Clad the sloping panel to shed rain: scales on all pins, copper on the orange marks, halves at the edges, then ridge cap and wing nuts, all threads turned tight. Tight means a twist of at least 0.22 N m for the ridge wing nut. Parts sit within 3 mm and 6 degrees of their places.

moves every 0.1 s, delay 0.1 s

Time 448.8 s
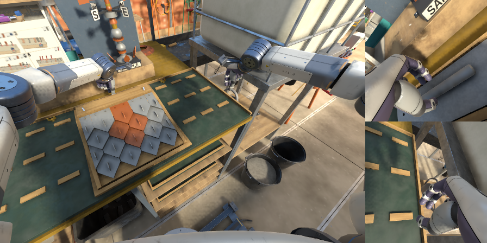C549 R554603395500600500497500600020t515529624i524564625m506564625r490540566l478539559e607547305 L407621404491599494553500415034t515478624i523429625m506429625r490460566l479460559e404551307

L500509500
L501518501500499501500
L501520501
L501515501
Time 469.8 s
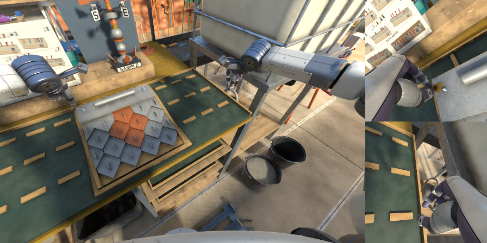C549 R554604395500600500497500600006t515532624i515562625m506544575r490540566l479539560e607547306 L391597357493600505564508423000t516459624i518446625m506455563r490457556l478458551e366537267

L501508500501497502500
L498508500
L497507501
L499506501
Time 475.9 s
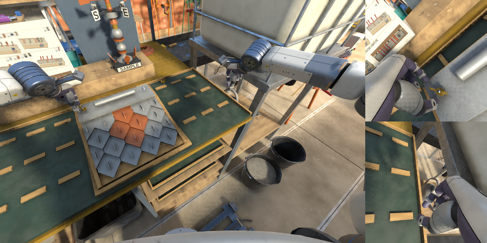C549 R554603395500600500497500600006t515532624i515562625m506544575r490540566l479539560e607547306 L388605362500600500543500410021t517479624i515428625m506456574r490460566l479461559e365538266

L506500526
L518500519
L525500509
L526500495t504497500
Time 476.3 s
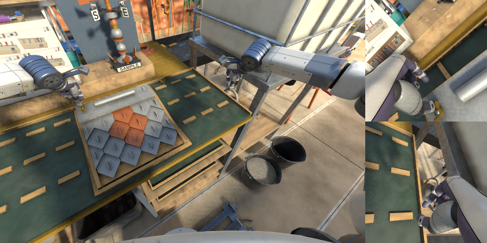C549 R554603395500600500497500600006t515532624i515562625m506544575r490540566l479539560e607547306 L392605371500600500543500410021t511478624i515428625m506456574r490460566l479461559e370537274

L522500482t506498500
L509500474
L493500473t502503500
L480501481t500503500
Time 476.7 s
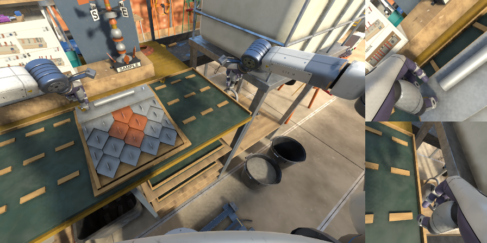C549 R553604395500600500497500600006t515532624i515562625m506544575r490540566l479539560e606547305 L395605363499600500543500410019t518476624i515428625m506456574r490460566l479461559e366537269

L472501494t498502500e493500485
L475501509t498501500e499500498
L484500522e506498512
L498501526
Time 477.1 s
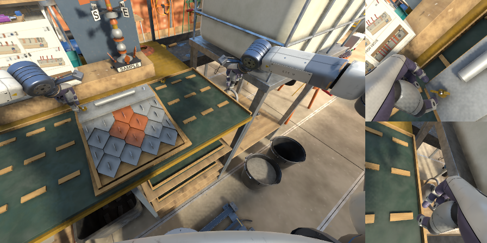C549 R554603395500600500497500600006t515532624i515562625m506544575r490540566l479539560e607547306 L387605363500600500543500410021t516478624i515428625m506456574r490460566l479461559e365538266

L511500524t499500500
L521500515t501497500
L526500503t502496500
L525500490t505496500
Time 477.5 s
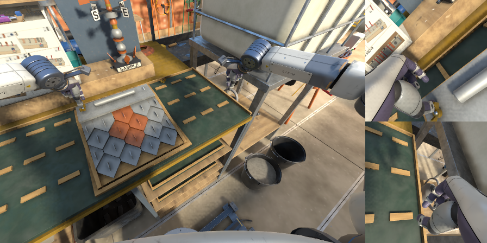C549 R554603395500600500497500600006t515532624i515562625m506544575r490540566l479539560e607547306 L393605370499600500543500410021t509478624i515428625m506456574r490460566l479461559e370537274

L518500479t508498501
L505501474
L488500475t503504501
L477500486
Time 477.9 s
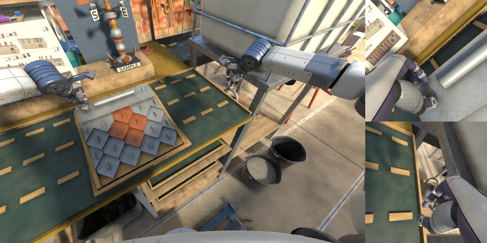C549 R553604395500600500497500600006t515532624i515562625m506544575r490540566l479539560e606547305 L396605363499600500543500410018t519476625i515428625m506456574r490460566l479461559e367537270

L474500500t498501500
L482501508t497501500
L493500509
L501499505t498500500
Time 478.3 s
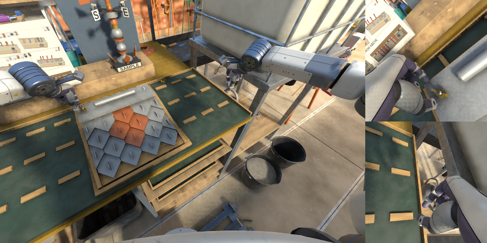C549 R554603395500600500497500600006t515532624i515562625m506544575r490540566l479539560e607547305 L388606363500600500543500410021t517478625i515428625m506456574r490460566l479461559e365538266

L502498501
L501494499e500495498
L500487498e500493497
L507486496
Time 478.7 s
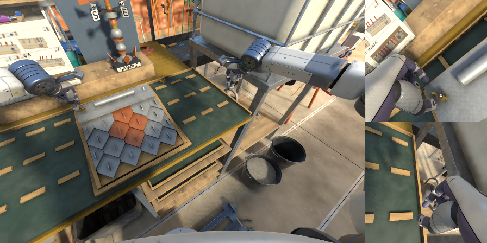C549 R554603395500600500497500600006t515532624i515562625m506544575r490540566l479539560e607547306 L388603363500600500543500410021t516478625i515428625m506456574r490460566l479461559e366537266

L517494491
L520501491500489500500
L512503495500470500500
L504502499500455500500
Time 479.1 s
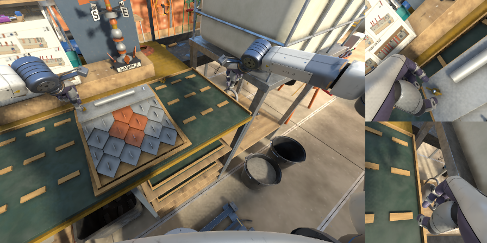C549 R554603395500600500497500600006t515532624i515562625m506544575r490540566l479539560e607547306 L394601360500600500552500415021t516478625i515428625m506456574r490460566l479461559e366536267

L500500501500449500500e526490539
L500500501500448500500
L500500500499448500500
L500500500499448500500
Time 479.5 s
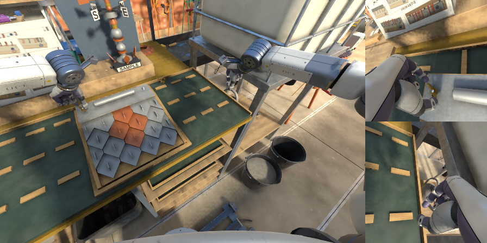C549 R553603395500600500497500600006t515532624i515562625m506544575r490540566l479539560e607547305 L394602360500600500595500468021t516478625i515428625m506456574r490460566l479461559e375533280

L500500500499448500500
L500500501500448500500
L500500501500448500500
L500501500499448500500e531507526
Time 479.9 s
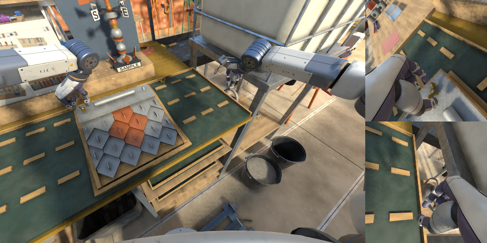C549 R554603395500600500497500600006t515532624i515562625m506544575r490540566l479539560e607547305 L394602360500600500592500539021t516478625i515428625m506456574r490460566l479461559e386535294

L500501500499448500500
L500500500500448501500e528509520
L500501499500448501500e528507518
L499499500500459500500e523503513
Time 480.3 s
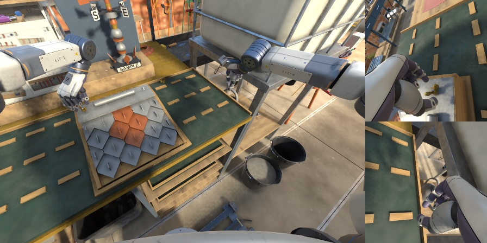C549 R554604395500600500497500600006t515532624i515562625m506544575r490540566l479539560e607547305 L394602360500600499543501590021t516478625i515428625m506456574r490460566l479461559e398540303

L500498501501479500500
hold
hold
L499500500500500500500
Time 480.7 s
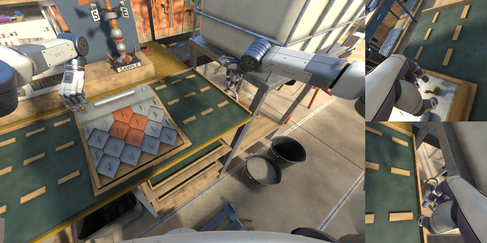C549 R554604395500600500497500600006t515532624i515562625m506544575r490540566l479539560e607547306 L394602360500600500516500599021t516478625i515428625m506456574r490460566l479461559e404540306

hold
hold
L500500500500513500500
L500499499500524500500
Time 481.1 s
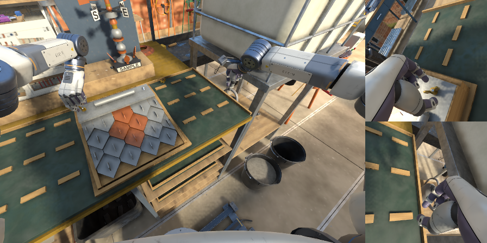C549 R554604395500600500497500600006t515532624i515562625m506544575r490540566l479539560e607547305 L394602360499600500517500598021t516478625i515428625m506456574r490460566l479461559e404540306

L500497495500520500500
L501497491
L500503493e494494495
L500510497
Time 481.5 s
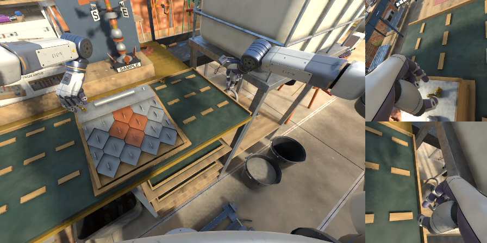C549 R554604395500600500497500600006t515532624i515562625m506544575r490540566l479539560e607547306 L394601358499600500538500592021t516478625i515428625m506456574r490460566l479461559e400536303

L500511500
L501508499
L505503492
L506501483
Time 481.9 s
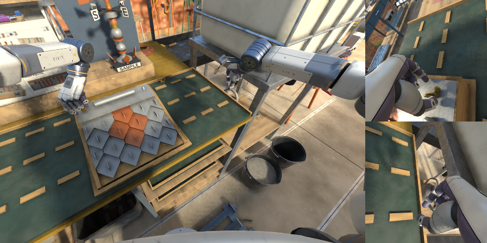C549 R554603395500600500497500600006t515532624i515562625m506544575r490540566l479539560e607547305 L395605357499600500538500592021t516478625i515428625m506456574r490460566l479461559e399536303

L498499478
L487500478
L477500489t499496499
L474501502t500494499
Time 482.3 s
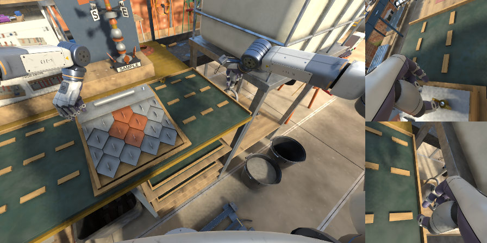C549 R553603395500600500497500600006t515532624i515562625m506544575r490540566l479539560e607547305 L393605350500600500538500592025t514482625i515428625m506456574r490460566l479461559e392533298

L480500517t502494499
L490501525
L505502526500500500500t505500500
L517502520
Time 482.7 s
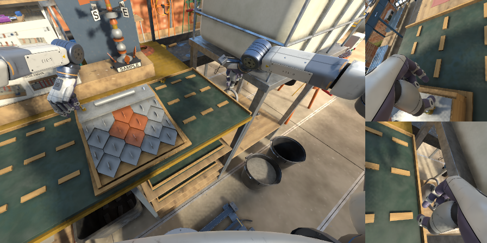C549 R554603395500600500497500600006t515532624i515562625m506544575r490540566l479539560e607547306 L387605356500600500538500592016t514473623i515428625m506456574r490460566l479461559e395536301

L525501508t502504501
L526500495t499505501
L519499482t497505501
L508499475t496505500e480484484
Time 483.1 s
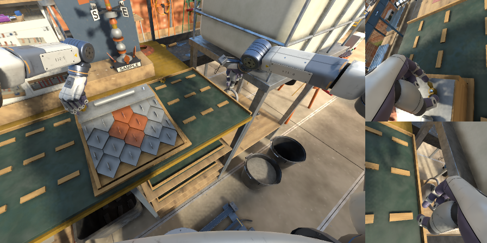C549 R553603395500600500497500600006t515532624i515562625m506544575r490540566l479539560e607547305 L396605357500600500538500592021t519478625i515428625m506456574r490460566l479461559e398536302

L493500475t495502500
L482500481t495498499
L475500493
L474500505t499493499
